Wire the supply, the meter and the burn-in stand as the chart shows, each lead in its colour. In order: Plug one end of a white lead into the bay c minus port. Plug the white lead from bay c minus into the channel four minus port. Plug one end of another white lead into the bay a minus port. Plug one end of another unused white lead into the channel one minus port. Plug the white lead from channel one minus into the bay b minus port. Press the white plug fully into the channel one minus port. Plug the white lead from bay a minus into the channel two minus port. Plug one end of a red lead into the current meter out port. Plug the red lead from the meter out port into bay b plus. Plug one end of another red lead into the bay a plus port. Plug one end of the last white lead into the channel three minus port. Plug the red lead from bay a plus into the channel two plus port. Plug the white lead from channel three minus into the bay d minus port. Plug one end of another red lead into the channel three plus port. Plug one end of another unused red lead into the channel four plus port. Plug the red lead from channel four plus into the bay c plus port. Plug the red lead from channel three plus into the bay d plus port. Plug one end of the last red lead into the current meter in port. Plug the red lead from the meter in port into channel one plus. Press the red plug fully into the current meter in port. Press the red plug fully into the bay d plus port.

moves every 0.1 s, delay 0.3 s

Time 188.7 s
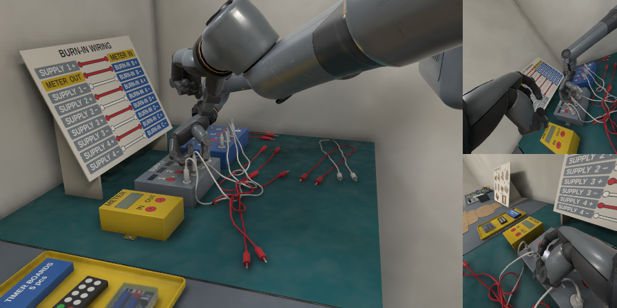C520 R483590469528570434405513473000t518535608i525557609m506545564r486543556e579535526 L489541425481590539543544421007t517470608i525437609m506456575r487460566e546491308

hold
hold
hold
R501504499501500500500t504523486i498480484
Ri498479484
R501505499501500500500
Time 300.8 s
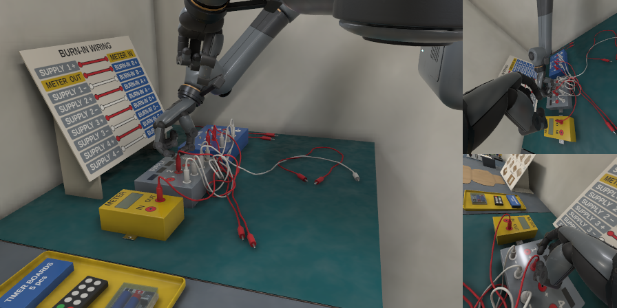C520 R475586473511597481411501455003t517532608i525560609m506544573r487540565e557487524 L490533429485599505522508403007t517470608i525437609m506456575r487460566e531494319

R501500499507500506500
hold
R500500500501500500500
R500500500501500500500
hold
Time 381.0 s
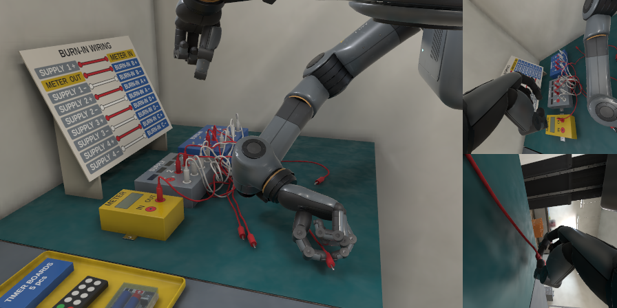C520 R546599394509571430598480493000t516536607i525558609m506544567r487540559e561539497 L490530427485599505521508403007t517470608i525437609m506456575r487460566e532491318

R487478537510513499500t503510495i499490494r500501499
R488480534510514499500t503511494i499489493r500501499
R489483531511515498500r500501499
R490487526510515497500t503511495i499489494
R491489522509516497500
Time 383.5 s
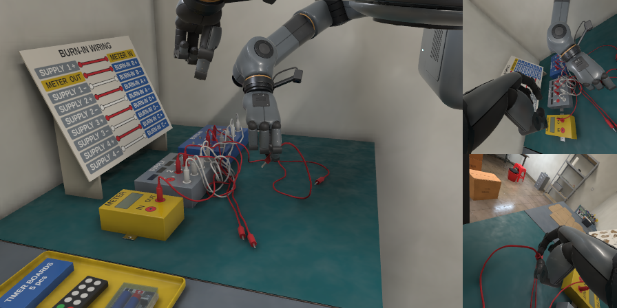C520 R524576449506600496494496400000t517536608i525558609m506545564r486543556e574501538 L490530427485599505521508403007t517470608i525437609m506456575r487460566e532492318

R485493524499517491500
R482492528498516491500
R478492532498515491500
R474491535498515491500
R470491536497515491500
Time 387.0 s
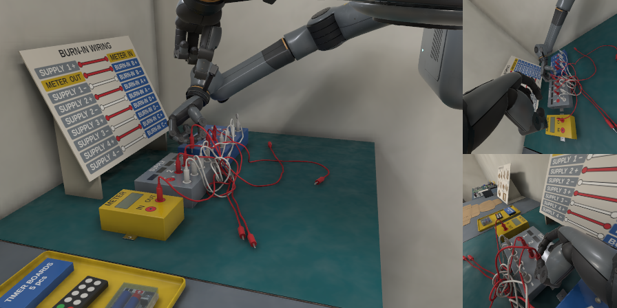C520 R481587494535573441408515463000t517536608i525558609m506545563r486543556e567517528 L490530427485599505521508403007t517470608i525437609m506456575r487460566e532491318

R500505500
R500505500
R500506500
R501505500t502510495
R501504500t502513494i499489493
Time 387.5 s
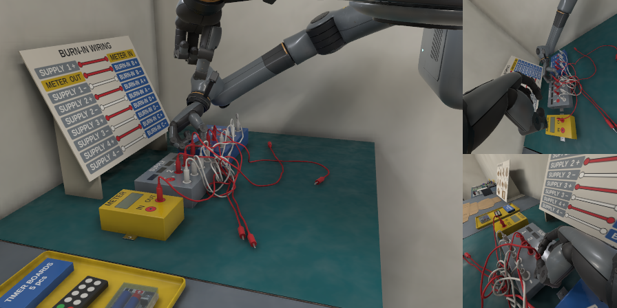C520 R481590494535573441408514463000t517536608i525558609m506545564r486543556e567519526 L490530427485599505521508403007t517470608i525437609m506456575r487460566e532491318

R501505501t503514492i499487492
Rt503516491i499485491
R501505500501500499500t504518490i499484489
Rt504520489i499482488
hold
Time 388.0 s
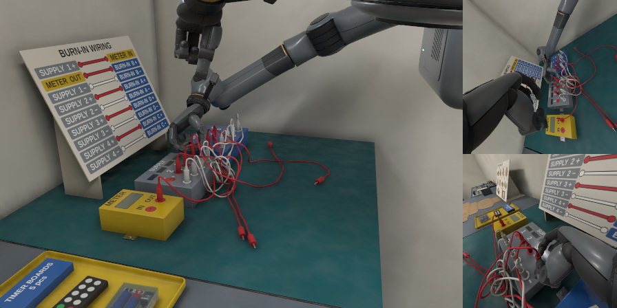C520 R481591494535573441408514463000t517536608i525558609m506545564r486543556e566520526 L490530427485599505521508403007t517470608i525437609m506456575r487460566e532491318

Rt504520488
hold
Rt503516491i499485491
R501500500502500502500t501506497i499494497
R501497500505500505500t500499500i500501500
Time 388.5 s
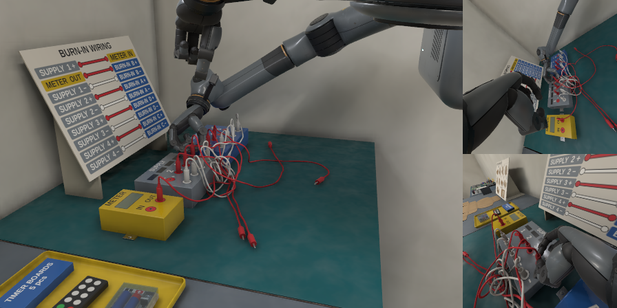C520 R481592494535573441408515463000t517536608i525558609m506545564r486543556e566520526 L490530427485599505521508403007t517470608i525437609m506456575r487460566e532492318

R500494500509500507500
R500491500513500509500t500497500i500502500
R501489499515500510500i500502500
R501489498515501510500
R501490498516501510500m500499503r500499502
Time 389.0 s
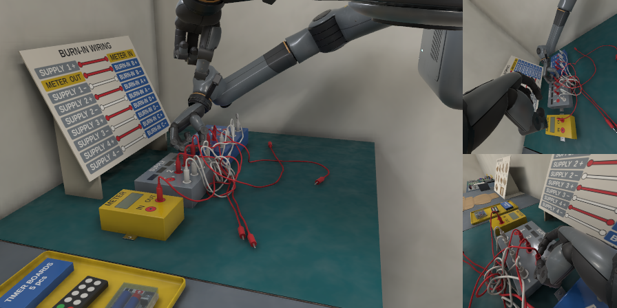C520 R481591494529581449407511464001t517535608i525559609m506545564r486543556e571514532 L490530427485599505521508403007t517470608i525437609m506456575r487460566e532492318

R501491498516500510500m500499507r500498506
R501494498515500509500m500499507r500497507
R501496497515500509500m500500506r500499506
R500497497515500510500m500500504r500500504
R500498498513500509500m500500503r500500503
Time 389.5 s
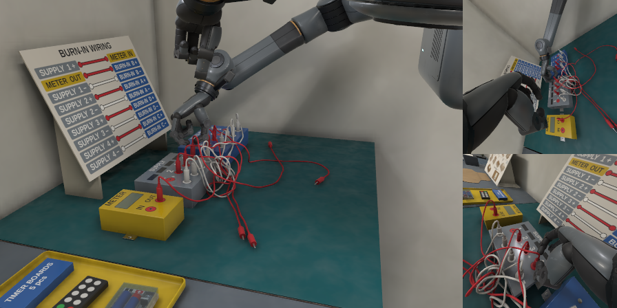C520 R481586494511596475406502467003t517533608i525560609m506544568r487541560e575501538 L490530427485599505521508403007t517470608i525437609m506456575r487460566e532492318

R500499498509500505500m500500502r500500502e489474493
R500500499504500502500e492482494
hold
hold
hold
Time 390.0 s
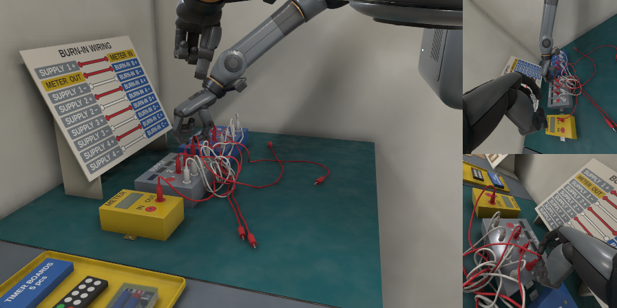C520 R481585494497600497406496466003t517532608i525560609m506544574r487540566e571488536 L490530427485599505521508403007t517470608i525437609m506456575r487460566e532492318

hold
Rt501502500i500497500
R501500498t501502499i500498499
R502500496t501509496i499491495m500500498r500500498
R502500497t500503500i500498500m500500501r500500501
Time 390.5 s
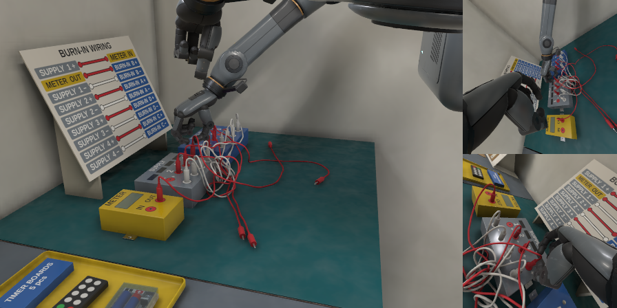C520 R481585495497600497406496467002t517533608i525560609m506544574r487540567e570487536 L490530427485599505521508403007t517470608i525437609m506456575r487460566e532492318

R501502499t501505498i500495498m500500499r500500499
R500505500t500498501i500502502m500500501r500500501
R500507500t500499500i500499500
R501508501t500502500i500498500m500500497r500500497
R501511501i500498500r500500497
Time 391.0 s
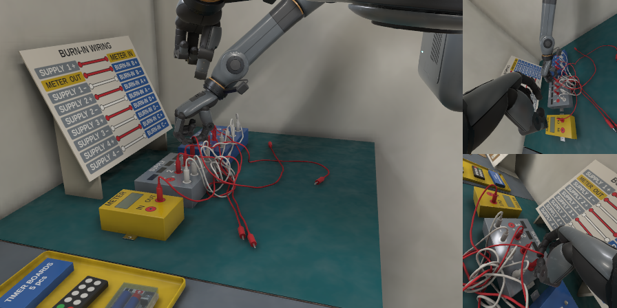C520 R481586494496600497406496467000t518538606i525554607m506544574r487540566e570487536 L490530427485599505521508403007t517470608i525437609m506456575r487460566e532492318

R501513502i500499501r500500497
R502514503i500500502m500500497r500500497
R503517503m500500497
R503518503m500500497r500500497
R503519503t501505498i500499503m500500497r500500497
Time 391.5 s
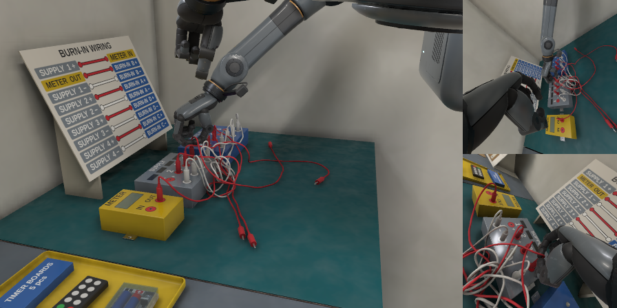C520 R481587493495600497406495467000t517537607i524552604m506544570r487540563e570489536 L490530427485599505521508403007t517470608i525437609m506456575r487460566e532492318

R503520502t502508497i500498503m500500497
R502517501t502509496m500500497r500501498
R502518502i500499503
Rm500501498r500501499
R502518502t502510496i500498503r500501499
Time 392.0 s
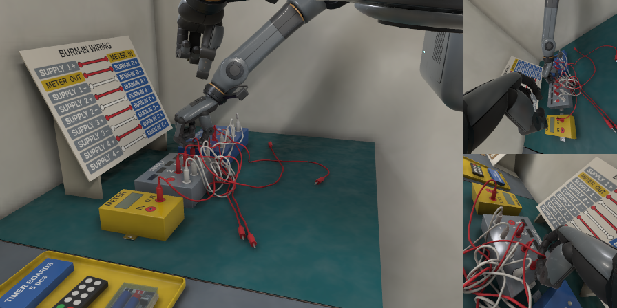C520 R481589494495600497406494467000t517535607i524550602m506544565r487541558e570491536 L491530427484599505521508403007t517470608i525437609m506456575r487460566e532492318

Rt502512496i500497503r500501499
Rt502513495r500501499
Ri499496502
R503514502t502509497i500500504m500500502r500500501
R503510502t501501499i500507506m500499507r500499505
R500503502t501493502i501513505r500498509e499495499
R499499501t501490504i501513505m500500506e498492498 Le499497500
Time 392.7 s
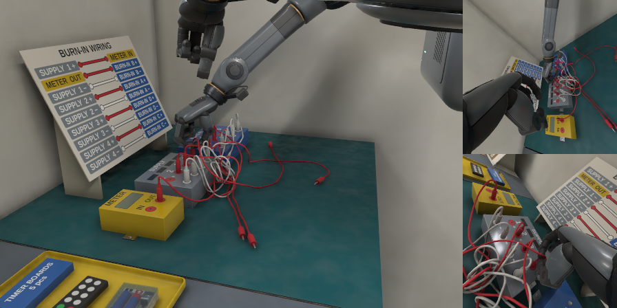C520 R481589494496600497406495467000t516536606i524549602m506545564r486543557e570491536 L491530427484599505521509403007t517470608i525437609m506456575r487460566e532492318

R499496501t500490503i501511503m500500506r500499505
R500494501t500496501i500505501
R499489503i500501500
R498485504t500501500i500498500
R498481504500498501500
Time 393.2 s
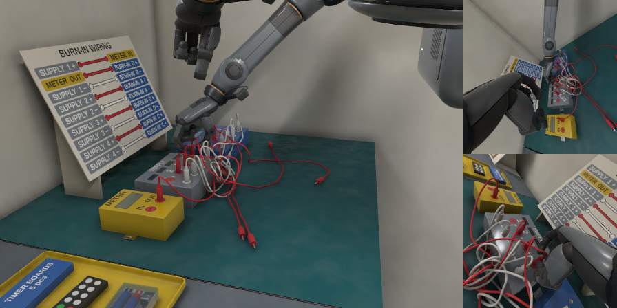C520 R481589494497600497406496466008t517529608i526564609m506544574r487540566e569488535 L489530427485599505522508403007t517470608i525437609m506456575r487460566e532491318

R499478503499497502500
R502479500498494504500
R505482496497491506500
R509487492497488508500
R510491490496487511500
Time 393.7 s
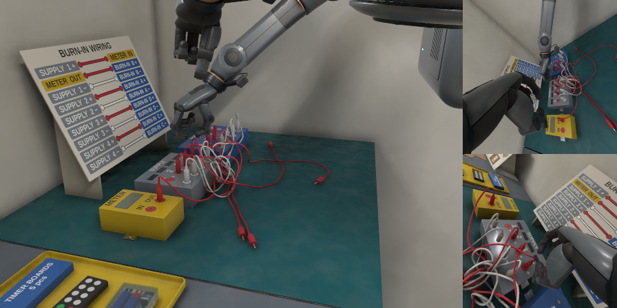C520 R480579496494600496407493464007t517530608i525563609m506544575r487540566e575486539 L490530427485599505521508403007t517470608i525437609m506456575r487460566e532491318

R512494490495488513500
R513495491495490515500
R514494493495493516500
R514494496495495517500
R513494500495499517500
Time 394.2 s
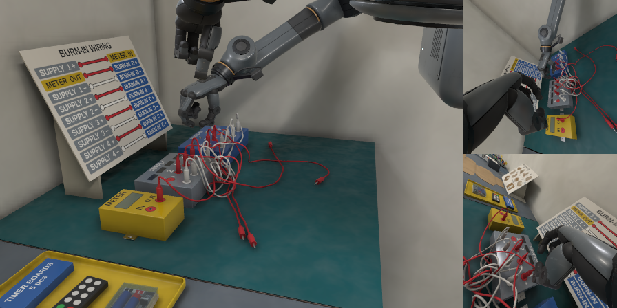C520 R485573490478596485420473446007t517530608i525563609m506544575r487540566e591503545 L490530427485599505521508403007t517470608i525437609m506456575r487460566e532491318

R512494504496503517500
R512494509498507517500
R512496514499510515500
R512497519500513513500
R511498522502515511500
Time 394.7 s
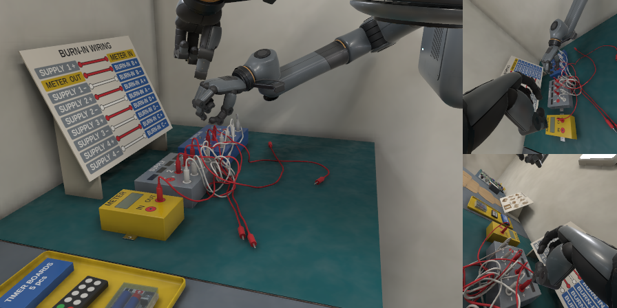C520 R490568490450583477434446448007t517530608i525563609m506544575r487540566e613527542 L490530427485599505521508403007t517470608i525437609m506456575r487460566e532491318

R511501525503516508500
R511503527504517505500
R512505528505518503500
R513507529506518501500
R515507530507518499500
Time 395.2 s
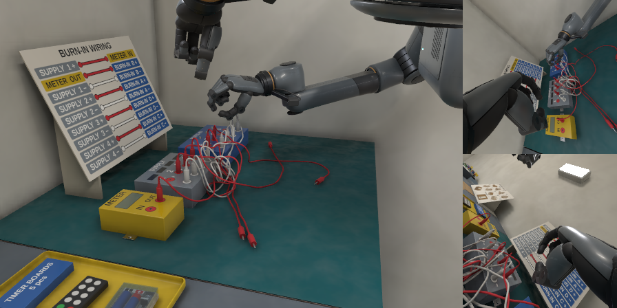C520 R496566503430571496435434463007t517530608i525563609m506544575r487540566e632542529 L490530427485599505521508403007t517470608i525437609m506456575r487460566e532491318

R516507530507517497500
R517508530507517496500
R517509529508517494500e508487510
R518510529508516493500e506484513
R520512529508515492500
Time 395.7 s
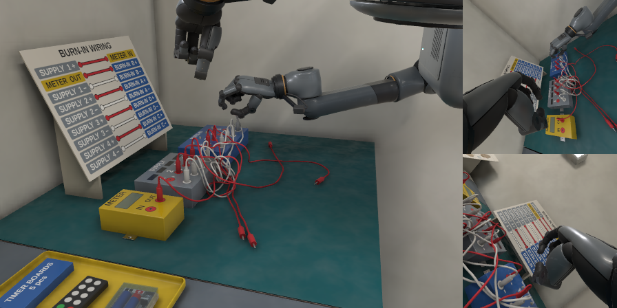C520 R504569520435571527424438478007t517530608i525563609m506544575r487540566e641543525 L490530427485599505521508403007t517470608i525437609m506456575r487460566e532491318

R522514527507515490500
R522515526507515489500
R524516526507514489500
R525517526507513488500
R525518524507513487500
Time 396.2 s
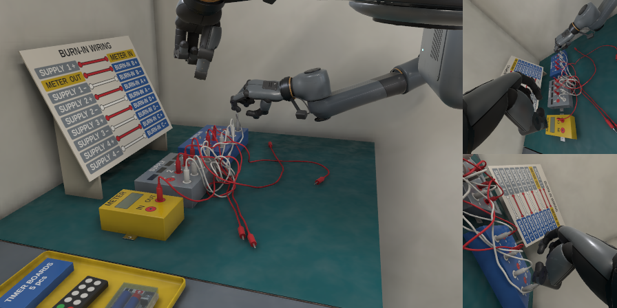C520 R515576537458573553412453495007t517530608i525563609m506544575r487540566e644536530 L490530427485599505521508403007t517470608i525437609m506456575r487460566e532491318

R526518523506512487500
R523516519505511489500e499497503
R520514516504509490500e498498502
R513510510503506493500e498501500
R507508505502503496500
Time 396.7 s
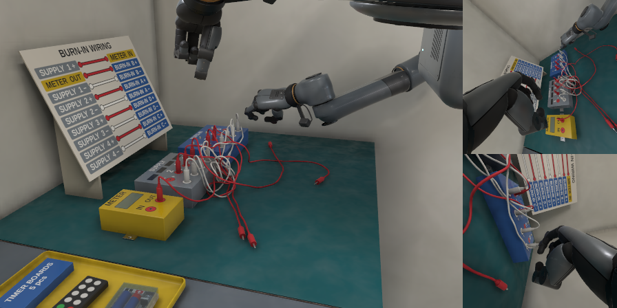C520 R530585551488572569404473512007t517530608i525563609m506544575r487540566e644534531 L490530427485599505521508403007t517470608i525437609m506456575r487460566e532492318

R502504502
R501502501
hold
hold
hold
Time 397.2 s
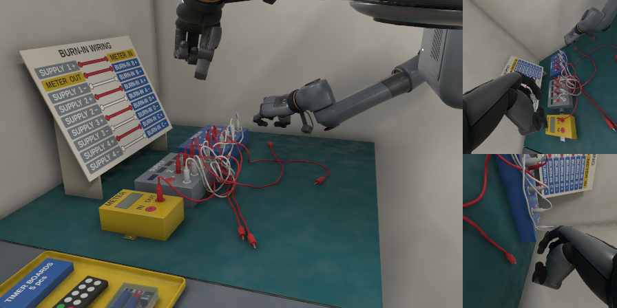C520 R536590555500569572403481518007t517530608i525563609m506544575r487540566e644535531 L490530427485599505521508403007t517470608i525437609m506456575r487460566e532491318

R500508499
R500517498
R500526496500499501500
R500530496500498501500
R500526498
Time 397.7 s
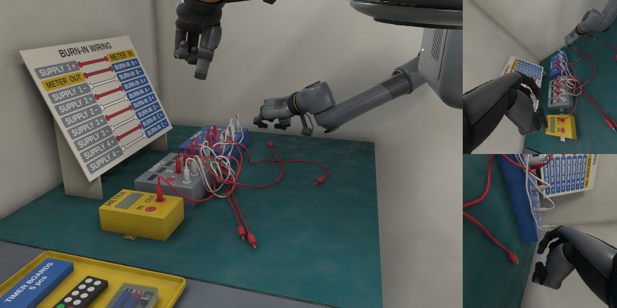C520 R536593554500569572403481518007t517530608i525563609m506544575r487540566e644536530 L490530427485599505521508403007t517470608i525437609m506456575r487460566e532491318

R500519499
R500512500
R500507500
hold
hold
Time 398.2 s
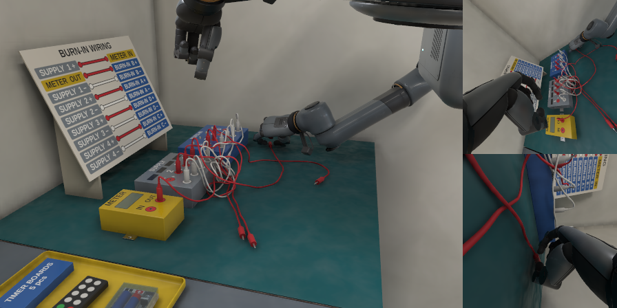C520 R535605553498569572403480516007t517530608i525563609m506544575r487540566e642542526 L490530427485599505521508403007t517470608i525437609m506456575r487460566e532491318

hold
R500503500t501501500i500497500
R500504500t501503500i500495500
hold
R502504500499500500500t500503500i499495500
Rt500503500i499495500
Rt500503500i500494500
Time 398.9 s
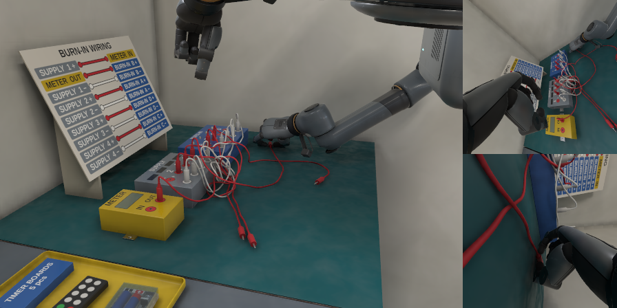C520 R535606553498569572403480516004t517531607i525561609m506544575r487540566e642542526 L490530427485599505521508403007t517470608i525437609m506456575r487460566e532491318

R502500500t500503500i499494499e500496504
R502496500t500499500i500498499
R501490500t501504497i500495496m500500498r500500499
R501486500t502510495i499492494m500500497r500500497
R500490499t501507497i499495497m500500497
